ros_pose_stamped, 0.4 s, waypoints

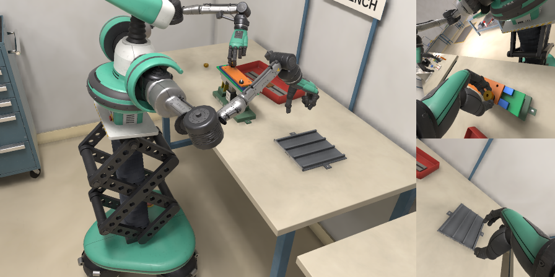R 491 -411 1074, 1 0 -100, 100 -1 1, 65, tips 15 6 125, 24 86 126, 6 87 125, -10 40 66, -21 39 59. L 488 63 1041, 0 0 -100, 61 80 0, 17, tips 17 -28 124, 25 -61 126, 5 -59 125, -10 -43 56, -22 -42 51. Base. Camera -279 -1309 1750, 35 73 -58, 91 -41 2
right_pose: {position: {x: 0.4911, y: -0.4107, z: 1.0735}, orientation: {x: 0.711, y: 0.703, z: 0.002, w: 0.004}}
right_gripper: {position: 0.0650}
right_thumb: {thumb_x: 0.0154, thumb_y: 0.0064, thumb_z: 0.1245}
right_index: {index_x: 0.0237, index_y: 0.0862, index_z: 0.1256}
right_middle: {middle_x: 0.0063, middle_y: 0.0867, middle_z: 0.1254}
right_ring: {ring_x: -0.0097, ring_y: 0.0401, ring_z: 0.0663}
right_little: {little_x: -0.0214, little_y: 0.0394, little_z: 0.0591}
left_pose: {position: {x: 0.4877, y: 0.0627, z: 1.0412}, orientation: {x: 0.320, y: 0.948, z: -0.001, w: 0.002}}
left_gripper: {position: 0.0170}
left_thumb: {thumb_x: 0.0166, thumb_y: -0.0283, thumb_z: 0.1242}
left_index: {index_x: 0.0254, index_y: -0.0612, index_z: 0.1259}
left_middle: {middle_x: 0.0052, middle_y: -0.0595, middle_z: 0.1248}
left_ring: {ring_x: -0.0102, ring_y: -0.0430, ring_z: 0.0556}
left_little: {little_x: -0.0221, little_y: -0.0422, little_z: 0.0508}
base: {forward: 0.0000, left: 0.0000, turn_left: 0.000}

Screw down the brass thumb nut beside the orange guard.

right_pose: {position: {x: 0.4905, y: -0.4100, z: 1.0740}, orientation: {x: 0.711, y: 0.703, z: 0.002, w: 0.004}}
right_gripper: {position: 0.0656}
right_thumb: {thumb_x: 0.0155, thumb_y: 0.0058, thumb_z: 0.1245}
right_index: {index_x: 0.0237, index_y: 0.0864, index_z: 0.1256}
right_middle: {middle_x: 0.0063, middle_y: 0.0868, middle_z: 0.1254}
right_ring: {ring_x: -0.0097, ring_y: 0.0401, ring_z: 0.0664}
right_little: {little_x: -0.0214, little_y: 0.0395, little_z: 0.0584}
left_pose: {position: {x: 0.4871, y: 0.0634, z: 1.0418}, orientation: {x: 0.323, y: 0.946, z: 0.001, w: 0.002}}
left_gripper: {position: 0.0043}
left_thumb: {thumb_x: 0.0172, thumb_y: -0.0283, thumb_z: 0.1242}
left_index: {index_x: 0.0257, index_y: -0.0620, index_z: 0.1259}
left_middle: {middle_x: 0.0054, middle_y: -0.0587, middle_z: 0.1249}
left_ring: {ring_x: -0.0103, ring_y: -0.0432, ring_z: 0.0552}
left_little: {little_x: -0.0215, little_y: -0.0418, little_z: 0.0509}
base: {forward: 0.0002, left: 0.0000, turn_left: 0.000}
